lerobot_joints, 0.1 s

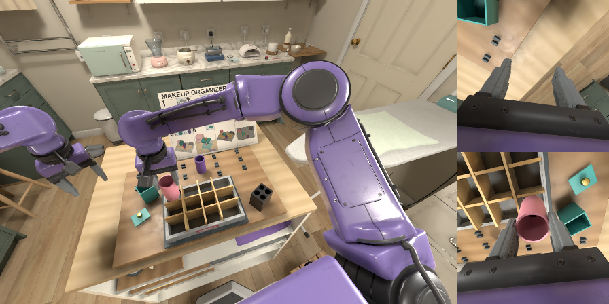R joints 129 4 59 87 -23 -84 93, 467 38 153, 0 0 -100, 8 100 0, 48. L joints 137 38 39 92 -28 -89 82, 538 252 167, 0 0 -100, -38 92 0, 66. Torso joints 698. Base. Camera 125 -30 586, 65 -26 -71, -37 -93 0
{"right_j1.pos": 128.9, "right_j2.pos": 4.2, "right_j3.pos": 58.7, "right_j4.pos": 87.1, "right_j5.pos": -22.9, "right_j6.pos": -83.7, "right_j7.pos": 92.7, "right_grip.pos": 51, "left_j1.pos": 137.3, "left_j2.pos": 37.9, "left_j3.pos": 39.5, "left_j4.pos": 92.1, "left_j5.pos": -27.5, "left_j6.pos": -89.4, "left_j7.pos": 81.7, "left_grip.pos": 70, "t1.pos": 698.1, "forward.pos": 0.0, "left.pos": 0.0, "turn_left.pos": 0.0}

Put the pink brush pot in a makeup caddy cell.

{"right_j1.pos": 128.3, "right_j2.pos": 4.3, "right_j3.pos": 57.8, "right_j4.pos": 88.5, "right_j5.pos": -24.6, "right_j6.pos": -81.5, "right_j7.pos": 92.5, "right_grip.pos": 40, "left_j1.pos": 137.3, "left_j2.pos": 37.9, "left_j3.pos": 39.5, "left_j4.pos": 92.1, "left_j5.pos": -27.5, "left_j6.pos": -89.4, "left_j7.pos": 81.7, "left_grip.pos": 70, "t1.pos": 698.1, "forward.pos": 0.2, "left.pos": 0.0, "turn_left.pos": 0.0}
